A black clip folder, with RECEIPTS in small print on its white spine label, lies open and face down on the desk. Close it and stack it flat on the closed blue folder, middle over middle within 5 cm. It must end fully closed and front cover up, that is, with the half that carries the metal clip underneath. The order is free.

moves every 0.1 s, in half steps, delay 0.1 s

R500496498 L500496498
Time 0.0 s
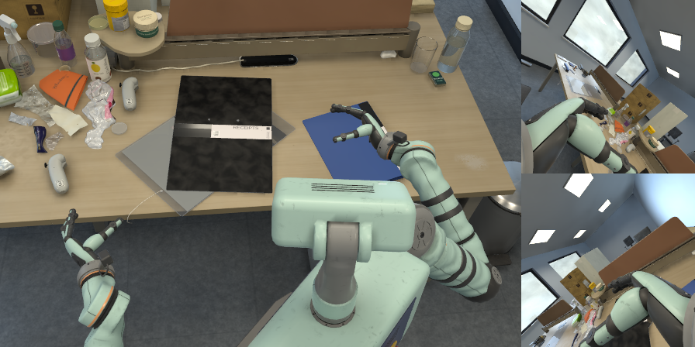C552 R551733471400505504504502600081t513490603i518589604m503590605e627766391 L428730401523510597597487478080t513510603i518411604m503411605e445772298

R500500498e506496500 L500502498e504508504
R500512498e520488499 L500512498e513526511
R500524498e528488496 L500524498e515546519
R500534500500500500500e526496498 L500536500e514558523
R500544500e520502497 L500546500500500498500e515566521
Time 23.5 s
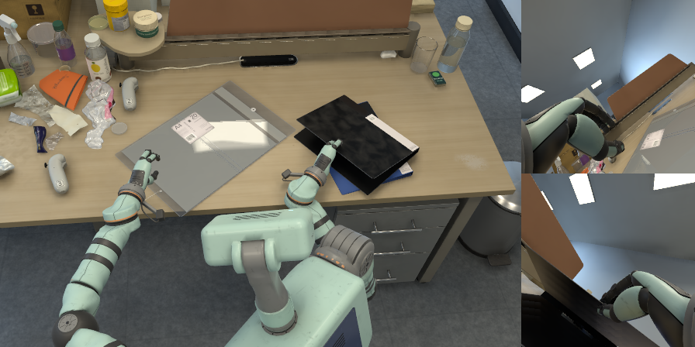C552 R565805514550543575532410530000t514535605i518542605m505544604e578834418 L442786477522565572500574433024t513479605i518442605m503443605e419771358

hold
Rt506532482i497481489m500490494
hold
R502498498498500504500t503520491i498488494m501494497
R502498498494500506500t500504499i500498499m502498499
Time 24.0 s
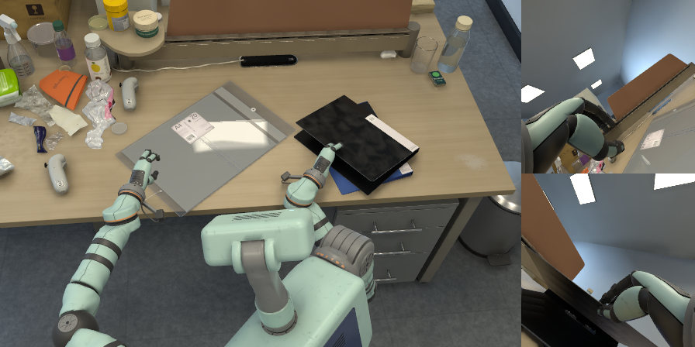C552 R565806513550543575532410531000t513534605i518542605m501546605e578834417 L442786477522565572500574433024t513479605i518442605m503443605e419771358

R502500500493500511500t500499500i500501500m502500500
R504500500491500513500t499499500i499501500m501501500
R504502500491500513500t499499500i499502500m500502500
R502506500491500511500t500499500i500502500m500503500
R502512498491500511500t500494499i500508500m500508500
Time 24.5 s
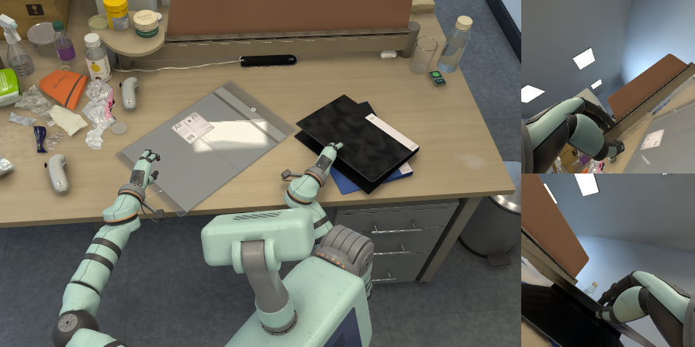C552 R565808514546552572539416537002t513531605i519544605m503547605e575835417 L442786477522565572500574433024t513479605i518442605m503443605e419771358

R502520498491500511500t500490499i500513500m501511500
R502524498495502508500t500491498i499512499m501508500
R498522494496502504500t500496499i499506500m501502500
R493516492498500502500i499500500e500502494
R489508491
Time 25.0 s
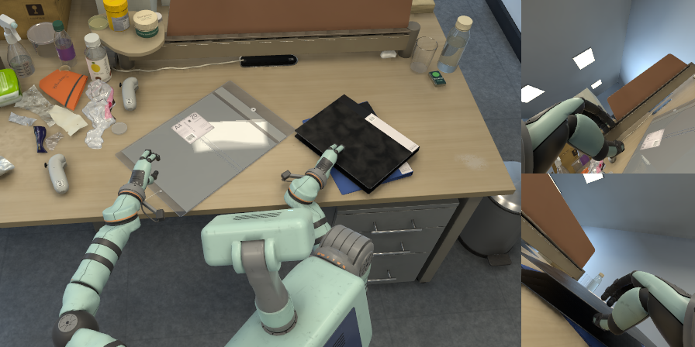C552 R565814513542561568546422542023t512521604i518557605m503557605e572836415 L442786477522565572500574433024t513479605i518442605m503443605e419771358

R487500487
R485496485e496502498
R483490483500500502500e500500504
R476482478496500504500e497500510
R472472474495500508500e489500519
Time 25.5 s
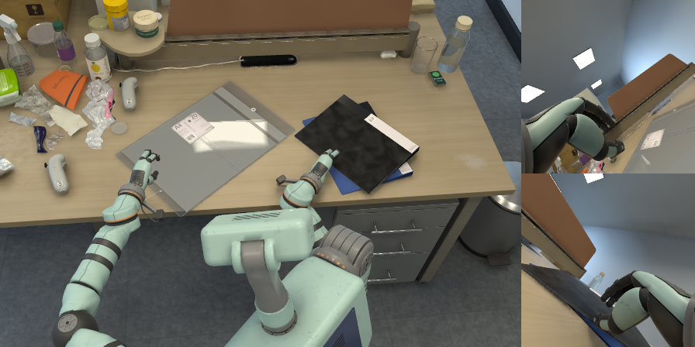C552 R561815510541561567546422542021t513522604i518555605m504556605e572836414 L442786477522565572500574433024t513479605i518442605m503443605e418771358

R468458472491500511500e470502524
R466446472491500511500e450504525
R472442474491500511500e446500534
R481444479493502509500e450496537
R487452487494502506500e456494533
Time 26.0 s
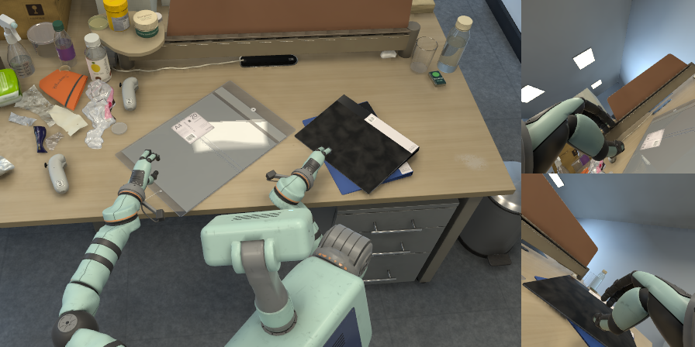C552 R553805503535570562553430548021t513522604i518555605m504556605e564836419 L442786477522565572500574433024t513479605i518442605m503443605e418771358

R493466492496500504500e468494524
R498482494
hold
R500496498
hold
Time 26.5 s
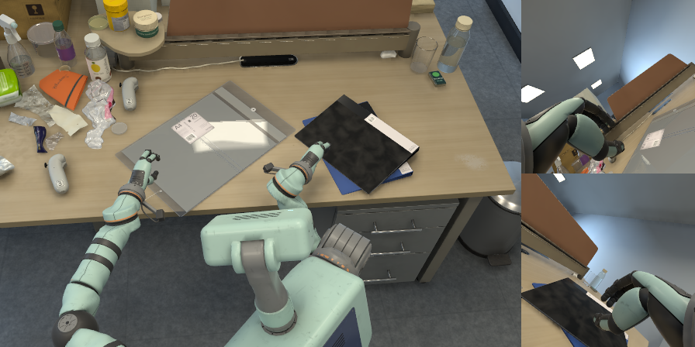C552 R551798501533573560555434550021t513522604i518555605m504556605e557836424 L442786477522565572500574433024t513479605i518442605m503443605e418771358

hold
hold
hold
hold
hold
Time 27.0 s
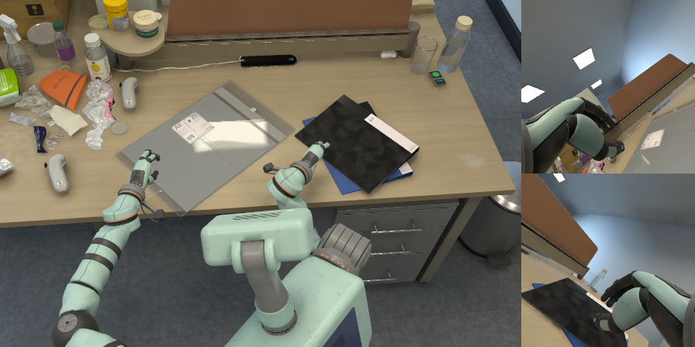C552 R551798501533573560555434550021t513522604i518555605m504556605e557836424 L442786477522565572500574433024t513479605i518442605m503443605e418771358

hold
hold
hold
hold
hold
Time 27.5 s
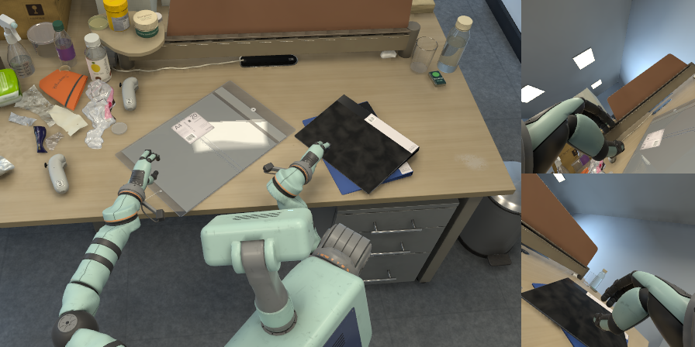C552 R551798501533573560555434550021t513522604i518555605m504556605e557836424 L442786477522565572500574433024t513479605i518442605m503443605e418771358

done
